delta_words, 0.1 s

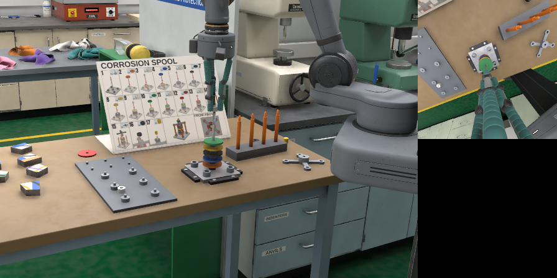R 28 399 1460, 0 100 -1, 66 0 75, 18. Camera 1401, 1 32 95, 100 -3 0

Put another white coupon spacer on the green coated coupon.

R down 4 close 7
